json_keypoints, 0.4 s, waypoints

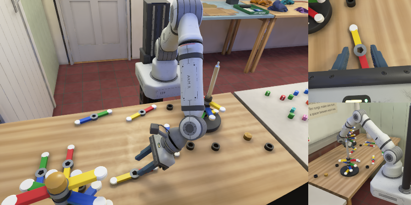R 616 -282 944, -9 -70 -71, -99 12 1, 47. Base. Camera 983 -379 1522, -73 26 -63, 30 95 5
{"arm": {"points": [627.1, -198.2, 1029.5, 649.7, -286.0, 944.1, 583.2, -278.0, 944.4]}, "base": [0.0, 0.0, 0.000]}

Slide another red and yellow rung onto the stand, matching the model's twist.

{"arm": {"points": [623.9, -211.6, 996.0, 648.8, -299.4, 911.2, 582.1, -292.5, 911.0]}}
